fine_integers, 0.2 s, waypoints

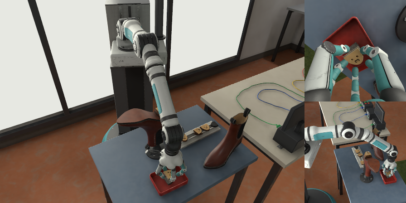R 741 168 62, 1 0 -100, -40 92 0, 54, tips 0 -35 147, 28 -7 151, 21 28 147, -21 29 147, -27 -6 150. Base. Camera 1348 49 951, -79 5 -62, 7 100 0
74103,16805,6207,-6392,30703,-25,5436,0,-3521,14655,2830,-704,15093,2066,2829,14691,-2076,2856,14660,-2698,-632,15012,0,0,0

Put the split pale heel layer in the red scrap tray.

74165,16849,4041,-6274,30813,-2,5423,0,-3517,14657,1372,-498,14563,2110,2807,14608,-2103,2792,14666,-1286,-480,14501,3,0,0
